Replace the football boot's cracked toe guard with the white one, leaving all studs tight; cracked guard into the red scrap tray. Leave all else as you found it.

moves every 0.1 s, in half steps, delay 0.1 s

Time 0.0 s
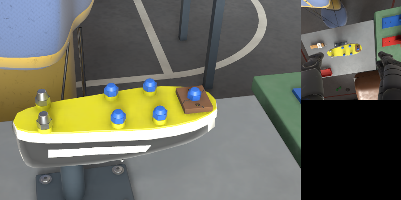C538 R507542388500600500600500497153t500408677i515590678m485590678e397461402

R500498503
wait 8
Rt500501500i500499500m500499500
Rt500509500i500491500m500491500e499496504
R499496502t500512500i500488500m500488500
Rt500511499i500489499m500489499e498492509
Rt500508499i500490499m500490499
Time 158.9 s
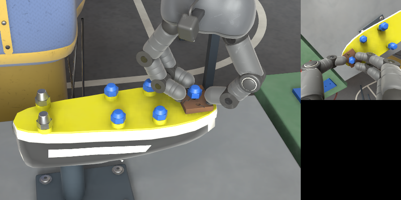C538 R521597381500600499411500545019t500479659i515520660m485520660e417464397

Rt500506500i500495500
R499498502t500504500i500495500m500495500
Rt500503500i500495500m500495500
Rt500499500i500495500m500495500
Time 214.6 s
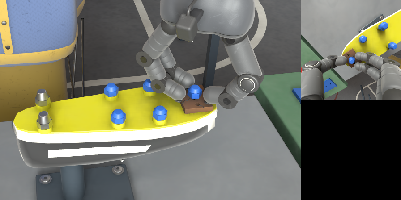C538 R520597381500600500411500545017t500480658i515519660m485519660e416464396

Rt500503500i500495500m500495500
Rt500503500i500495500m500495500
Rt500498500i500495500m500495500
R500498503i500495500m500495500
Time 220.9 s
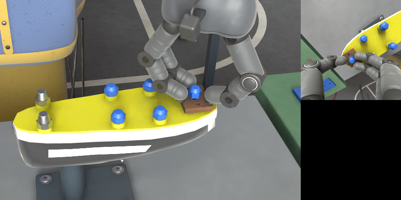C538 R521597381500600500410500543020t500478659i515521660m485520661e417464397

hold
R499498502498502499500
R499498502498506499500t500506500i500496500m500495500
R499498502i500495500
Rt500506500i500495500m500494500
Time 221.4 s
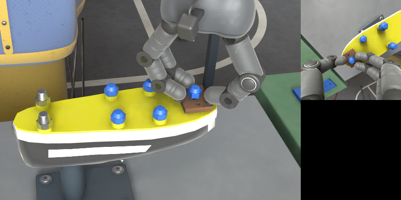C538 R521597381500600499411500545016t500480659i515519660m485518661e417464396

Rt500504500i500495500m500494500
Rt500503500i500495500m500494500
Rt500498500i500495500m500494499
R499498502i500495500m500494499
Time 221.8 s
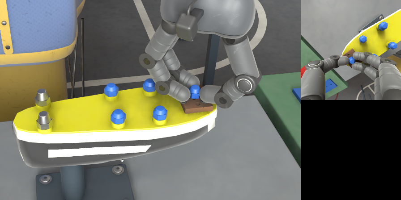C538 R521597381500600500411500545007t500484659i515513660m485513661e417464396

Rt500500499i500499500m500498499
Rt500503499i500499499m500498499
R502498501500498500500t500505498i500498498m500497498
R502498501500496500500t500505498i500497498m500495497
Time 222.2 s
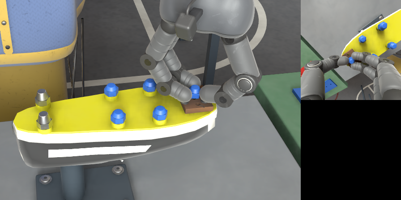C538 R520597381500600500411500545005t500484658i515511660m485511661e416464396

R499498502500496500500t500503499m500496498
R499498502t500501500i500499500m500499500
Rt500498500i500501500m500501500
Rt500497500i500503500m500503500
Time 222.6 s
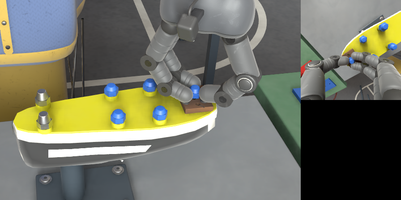C538 R520597381500600500410500543005t500484659i515511660m485511661e416464396

Rt500496500i500504500m500504500
Rt500495500i500505500m500505500
Rt500495500i500508500m500510500
Rt500498500m500509499
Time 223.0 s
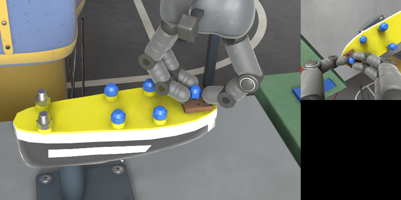C538 R520597380500600500410500543016t500478659i515516660m485517661e416464396

hold
Rm500501500
Rm500498500
hold
R500498503500502500500
R500498503500504500500t500504500i500496500m500496500
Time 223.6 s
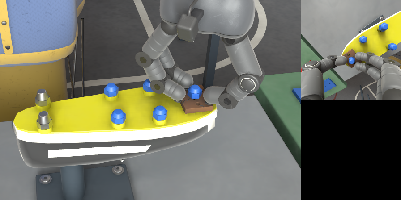C538 R520597380500600500410500543021t500478659i515521660m485521660e416464396

R500498503500504500500t500505500i500495500m500495500
Ri500495500m500495500
Rt500503500i500495500m500495500
Rt500503500i500495500m500495500
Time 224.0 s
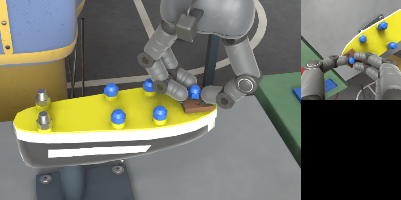C538 R521597381500600500411500545011t500483659i515516660m485516660e416464396

Rt500503500i500495500m500495500
Rt500499500i500495500m500495500
Ri500499500m500495500
Rt500500499m500499499
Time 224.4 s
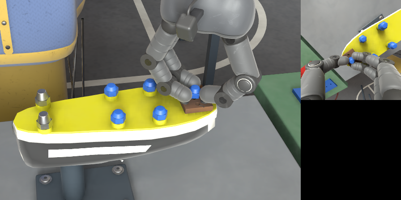C538 R520597381500600500411500545006t500483659i515511661m485511661e416464396

R502498501500498500500t500503499i500499499m500499499
R502498501500496500500t500505498i500497498m500498498
R500498503500496500500t500503499i500498499m500498499
Rt500499500i500499500m500499500
Rt500498500i500501500m500501500
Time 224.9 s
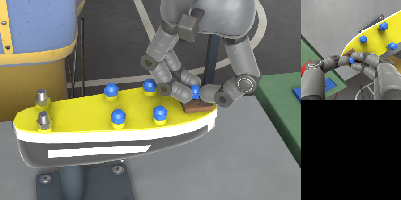C538 R521597381500600500410500544004t500485658i515511660m485511660e417464396

Rt500496500i500503500m500502500
Rt500496500i500504500m500504500
Rt500495500i500505500m500505500
Rt500496500i500508500m500508500
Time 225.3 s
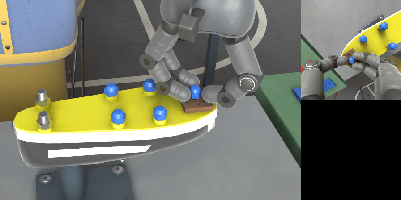C538 R521597381500600500410500543012t500480659i515514660m485514661e417464396

Rt500498500i500506500
Rm500504500
Ri500501500
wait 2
R500498500500502500500
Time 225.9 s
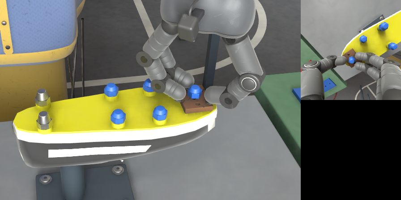C538 R521597381500600500410500543021t500477659i515521660m485521661e417464396

R500498500500504500500t500505500i500495500m500495500
R500498500500504500500t500506500m500494500
Ri500495500
Rt500503500i500495500m500494500
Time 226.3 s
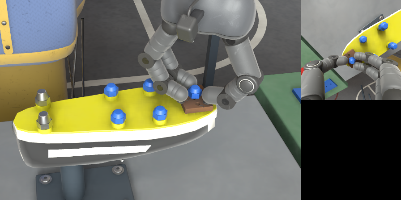C538 R521597380500600500411500546011t500483659i515516660m485516661e417464396

Rt500503500i500495500m500494500
Rt500503500i500495500m500494499
Rt500504500i500494500m500494499
Rt500500499i500498500m500497499
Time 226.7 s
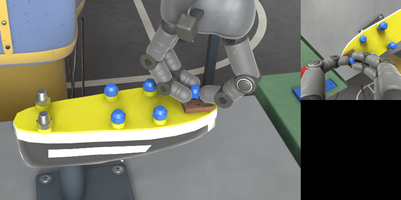C538 R521597380500600500411500545004t500485659i515511661m485512661e416464396

Rt500501498i500499498m500497498
R500498503500498500500t500503497i500498497m500496497
R500498503500496500500t500505497i500497497m500495497
R500498503500496500500t500503498i500498499m500496498
R499496502t500501500i500499500m500499500
Rt500498501i500501501m500501501
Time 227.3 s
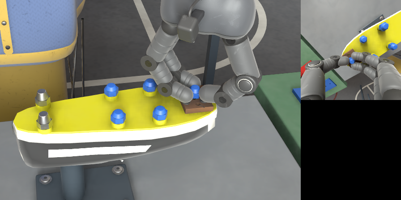C538 R521597381500600500410500543004t500485658i515510660m485512660e416464396

Rt500497500i500503500m500503500
Rt500496500i500504500m500504500
Rt500495500i500505500m500505500
Ri500508500m500508499
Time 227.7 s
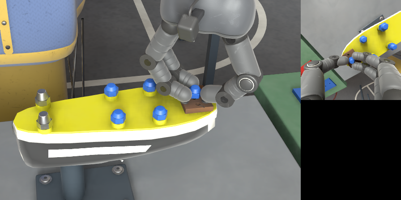C538 R521597380500600500410500543011t500481659i515514660m485515661e416464396

Rm500506499
R500498503m500503499
Re506498505
hold
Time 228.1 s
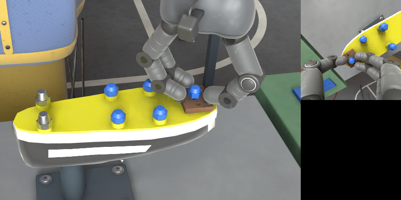C538 R520597380500600500410500543020t500478659i515520660m485521660e416464396

hold
R500500503500502500500
R500498503500504500500t500505500i500496500m500496500
R500498503t500506500i500495500m500495500
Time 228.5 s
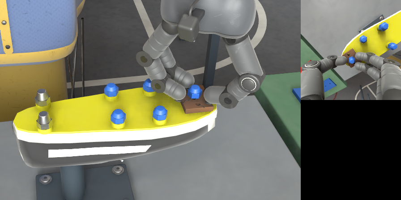C538 R521597381500600500410500544020t500478659i515521660m485521660e417463397

Ri500495500m500495500
Rt500504500i500495500m500495500
Rt500503500i500495500m500495500
Rt500498500i500495500m500495500
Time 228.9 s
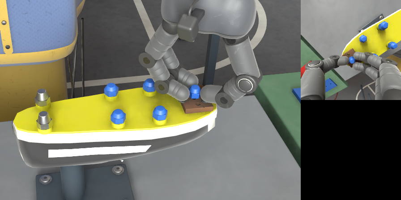C538 R521597381500600500411500545008t500484659i515515660m485515660e417463397

Ri500499500m500495500
Rm500495500
Rt500501499i500499499m500500499
R502498501500498500500t500503499i500497499m500499499
Rt500505498i500496498m500498498
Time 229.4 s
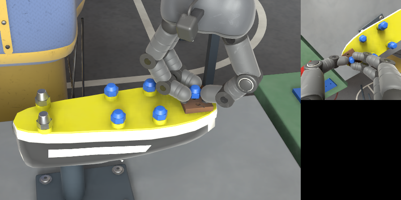C538 R521597381500600500411500545007t500483658i515513660m485511660e417463397

R499498502500498500500
R499498502498498499500t500501499i500499499m500500499
Rt500496500i500505500m500506500
Rt500493500i500508500m500509500
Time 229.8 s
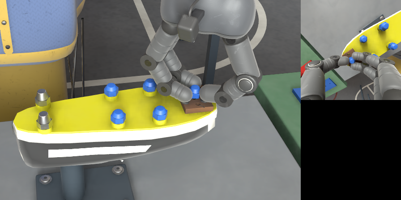C538 R521597381500600500410501543006t500484658i515513660m485512660e417463397

Ri500508500m500509500
hold
Rm500502500
hold
